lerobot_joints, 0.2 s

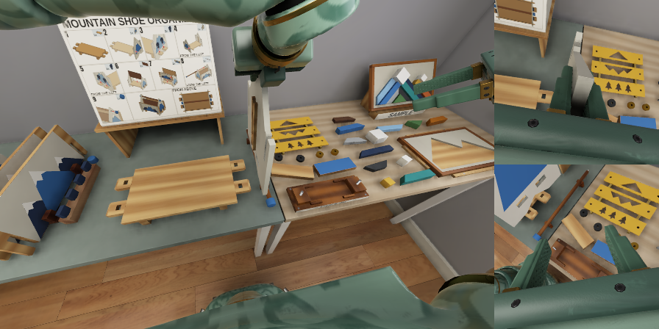R joints 33 136 -38 115 -14 56 -96, 401 -413 360, 53 55 -65, 71 -71 -1, 66. L joints 129 -4 -93 93 -144 107 63, 510 -107 380, 76 -4 -65, -4 -100 1, 12. Torso joints 281. Base. Camera 164 -15 530, 61 -12 -78, -19 -98 0
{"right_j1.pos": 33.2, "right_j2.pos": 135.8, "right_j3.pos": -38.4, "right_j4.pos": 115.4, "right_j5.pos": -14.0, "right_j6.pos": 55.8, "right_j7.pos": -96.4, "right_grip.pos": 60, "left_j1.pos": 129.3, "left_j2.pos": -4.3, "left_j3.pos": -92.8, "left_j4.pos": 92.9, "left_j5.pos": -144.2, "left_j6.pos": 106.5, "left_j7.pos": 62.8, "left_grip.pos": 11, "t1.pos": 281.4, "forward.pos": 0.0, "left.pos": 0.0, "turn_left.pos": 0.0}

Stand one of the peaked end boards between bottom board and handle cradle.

{"right_j1.pos": 33.1, "right_j2.pos": 135.6, "right_j3.pos": -38.5, "right_j4.pos": 115.5, "right_j5.pos": -14.0, "right_j6.pos": 55.5, "right_j7.pos": -96.5, "right_grip.pos": 60, "left_j1.pos": 127.0, "left_j2.pos": -5.2, "left_j3.pos": -97.9, "left_j4.pos": 96.1, "left_j5.pos": -145.0, "left_j6.pos": 104.0, "left_j7.pos": 69.9, "left_grip.pos": 0, "t1.pos": 283.1, "forward.pos": 0.0, "left.pos": 0.0, "turn_left.pos": 0.0}
